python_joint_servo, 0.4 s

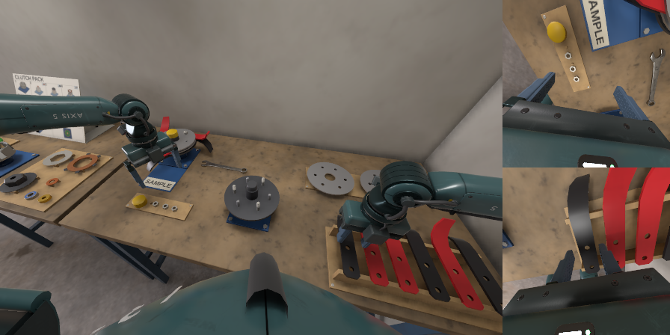R joints 93 66 -108 134 -100 78 -101, 321 -236 99, 0 0 -100, -17 -99 -1, 46. L joints 111 53 -124 95 -78 73 -92, 483 311 137, -1 1 -100, 78 -63 -1, 110. Torso joints 445. Base. Camera 112 5 528, 73 4 -69, 6 -100 0
right.servo_j([1.620, 1.144, -1.877, 2.332, -1.741, 1.362, -1.769])
right.gripper.move(0.046)
left.servo_j([1.944, 0.917, -2.170, 1.657, -1.367, 1.272, -1.613])
left.gripper.move(0.110)
torso.move(0.445)
base.move(0.000, 0.000, 0.000)

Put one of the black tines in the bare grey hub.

right.servo_j([1.622, 1.143, -1.875, 2.331, -1.738, 1.364, -1.768])
left.servo_j([1.886, 0.896, -2.175, 1.580, -1.379, 1.226, -1.590])
